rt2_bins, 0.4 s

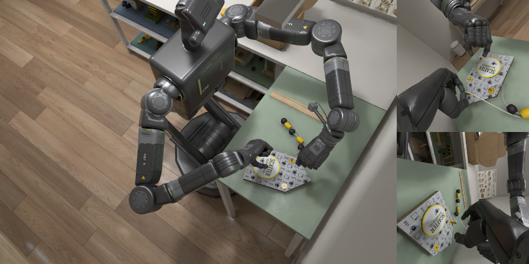R 416 -98 121, 55 27 -79, -45 90 0, 22, tips 15 21 124, 15 73 125, 6 43 74, -10 40 66, -21 39 60. L 530 -19 123, 0 0 -100, 18 98 0, 0, tips 18 -39 107, 20 -51 108, 7 -45 63, -10 -43 56, -22 -42 51. Base. Camera 674 -471 1283, -40 23 -89, 73 66 -16

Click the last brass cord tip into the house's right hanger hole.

0 128 128 128 128 128 128 196 128 128 128 128 128 128 128 128 128 128 128 128 128 128 128 116 80 114 128 128 112 255 128 128 128 128 128 128 128 128 128 128 128 128 128 128 128 128 128 128
